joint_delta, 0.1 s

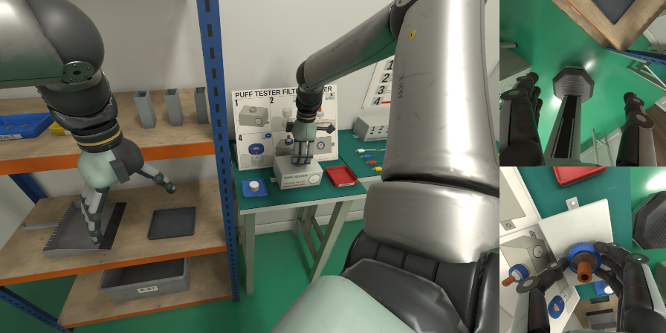R joints -28 136 -16 89 -36 40 -20, 460 -616 100, 0 0 -100, -71 71 0, 46, tips 0 -30 144, 23 25 146, 0 34 147, -23 24 145. L joints 133 -5 -110 85 -71 44 -90, 477 -89 237, 0 0 -100, 0 -100 0, 126, tips 0 76 145, 23 -74 147, 0 -74 147, -23 -74 147. Torso joints 630. Base. Camera 117 -62 568, 57 -52 -63, -68 -73 0

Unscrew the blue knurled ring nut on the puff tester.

R504504497506508497233485t500523492i500492497m500482496r500492498 L500501500500500500500500 B500500500
